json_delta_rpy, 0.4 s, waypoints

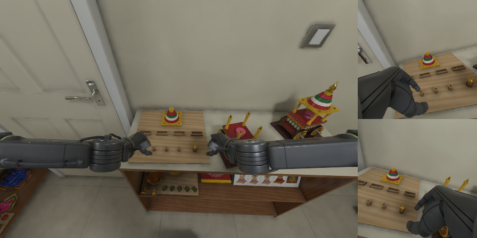R 431 -111 151, 11 42 -90, 97 -26 0, 15, tips 13 20 104, 13 59 106, 5 37 62, -9 34 55, -18 33 50. L 433 109 152, 11 -43 -90, -97 -25 0, 15, tips 13 -20 105, 13 -59 106, 5 -36 62, -8 -34 55, -18 -33 50. Base. Head 0 45. Camera 135 0 606, 70 0 -71, 0 -100 0

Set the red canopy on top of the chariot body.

{"right": {"position": {"x": 13.7, "y": -0.6, "z": -9.2}, "rotation": {"roll": -1.2, "pitch": 0.1, "yaw": 2.5}, "grip": 0.25, "thumb": {"thumb_x": -1.0, "thumb_y": -4.0, "thumb_z": 1.0}, "index": {"index_x": 0.0, "index_y": 3.5, "index_z": 0.0}, "middle": {"middle_x": -0.1, "middle_y": 0.3, "middle_z": -0.3}, "ring": {"ring_x": 0.0, "ring_y": -0.3, "ring_z": -0.2}, "little": {"little_x": -0.5, "little_y": 0.1, "little_z": -0.7}}, "left": {"position": {"x": 15.5, "y": -0.4, "z": -0.6}, "grip": 0.24, "thumb": {"thumb_x": 0.0, "thumb_y": 4.5, "thumb_z": 0.0}, "index": {"index_x": 0.0, "index_y": -4.0, "index_z": 0.0}, "middle": {"middle_x": -0.1, "middle_y": -0.1, "middle_z": 0.2}, "ring": {"ring_x": 0.0, "ring_y": 0.0, "ring_z": 0.1}, "little": {"little_x": 0.1, "little_y": 0.0, "little_z": 0.0}}, "base": {"forward": 0.0, "left": -0.1, "turn_left": 0.0}}
